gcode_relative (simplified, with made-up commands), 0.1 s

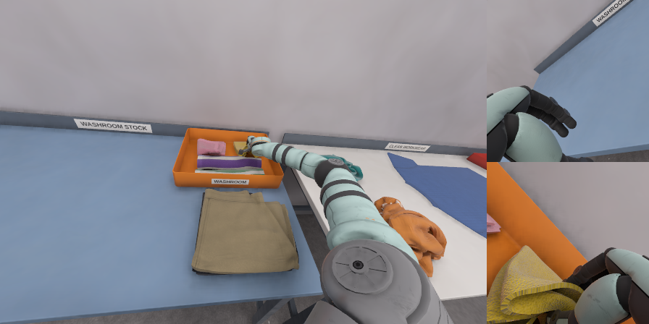R 672 -585 848, 36 -24 -90, 75 -49 44, 10, tips 12 25 105, 18 47 105, 3 48 105. L 500 402 1013, 18 0 -98, -98 1 -18, 36, tips 13 -15 105, 17 -63 105, 3 -63 105. Base. Head -40 29. Camera 175 -59 1307, 56 -57 -61, -63 -76 14

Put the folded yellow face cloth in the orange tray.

T1 G91 G1 X-1.0 Y0.4 Z-1.9 A0.3 B0.4 C0.0 S6.6
T2 G91 G1 X0.0 Y0.0 Z0.0 A0.0 B0.0 C0.0 S36.0
